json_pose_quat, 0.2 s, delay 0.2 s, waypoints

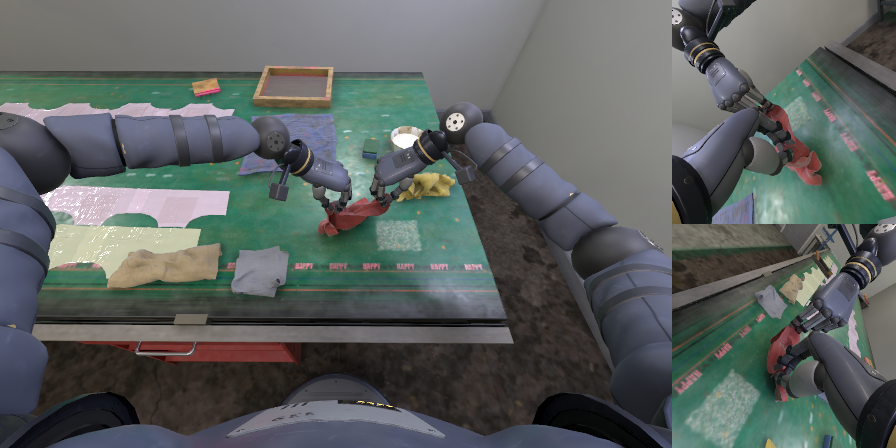R 543 -121 1001, 6 3 -100, -14 99 2, 0, tips 16 41 123, 24 55 126, 6 52 125, -11 43 56, -22 42 51. L 523 6 1002, 7 -3 -100, -3 100 -4, 0, tips 17 -40 123, 24 -54 126, 7 -52 125, -10 -43 56, -22 -42 51. Base. Head 0 55. Camera 123 0 1500, 57 0 -82, 0 -100 0
{"right": {"position": [0.543, -0.121, 1.001], "rotation": [0.030, -0.071, 0.997, 0.014], "gripper": 0.000, "thumb": [0.016, 0.041, 0.123], "index": [0.024, 0.055, 0.126], "middle": [0.006, 0.052, 0.125], "ring": [-0.011, 0.043, 0.056], "little": [-0.022, 0.042, 0.051]}, "left": {"position": [0.523, 0.006, 1.002], "rotation": [0.034, -0.017, 0.999, -0.017], "gripper": 0.000, "thumb": [0.017, -0.040, 0.123], "index": [0.024, -0.054, 0.126], "middle": [0.007, -0.052, 0.125], "ring": [-0.010, -0.043, 0.056], "little": [-0.022, -0.042, 0.051]}, "base": [0.000, 0.000, 0.000], "head": [0.001, 0.960]}

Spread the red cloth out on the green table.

{"right": {"position": [0.553, -0.111, 1.041], "rotation": [0.031, -0.069, 0.997, 0.015], "thumb": [0.017, 0.059, 0.116], "index": [0.021, 0.044, 0.121], "middle": [0.005, 0.043, 0.120], "little": [-0.021, 0.041, 0.052]}, "left": {"position": [0.543, 0.016, 1.042], "rotation": [0.027, -0.025, 0.999, -0.016], "thumb": [0.017, -0.056, 0.116], "index": [0.021, -0.043, 0.121], "middle": [0.005, -0.045, 0.120]}, "head": [-0.004, 0.959]}
